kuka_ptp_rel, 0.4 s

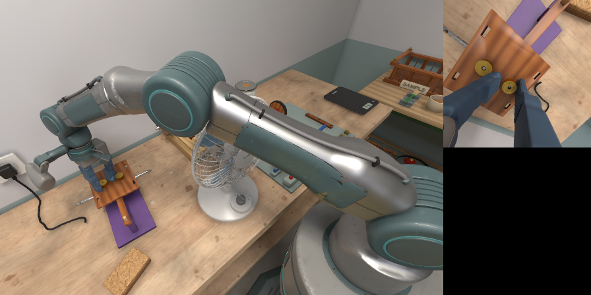R joints -20 62 53 8 64 7, 711 286 103, -3 12 -99, -17 98 12, 31. Torso joints 273. Base. Camera 135 322 658, 49 -52 -70, -75 -66 -4

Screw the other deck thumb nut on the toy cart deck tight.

PTP_REL {A1 0.01, A2 0.23, A3 -0.48, A4 0.03, A5 0.39, A6 -0.18}
GRIP(17.9)
